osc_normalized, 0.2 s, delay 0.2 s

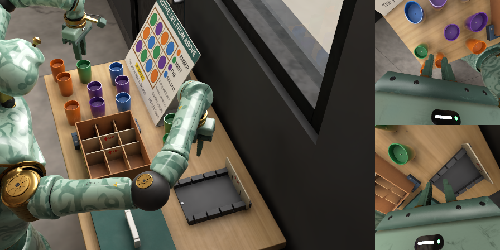R 632 -233 133, -1 0 -100, 75 -66 -1, 28. L 488 284 170, -1 0 -100, -75 -66 1, 20. Base. Camera 132 -1102 1258, 34 61 -71, 88 -47 2

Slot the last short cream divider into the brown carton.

[0.155, -0.158, -0.003, -0.005, -0.003, 0.229, 0.50, 0.000, 0.000, 0.000, 0.000, 0.000, 0.000, 0.63, 0.000, 0.000, 0.000]
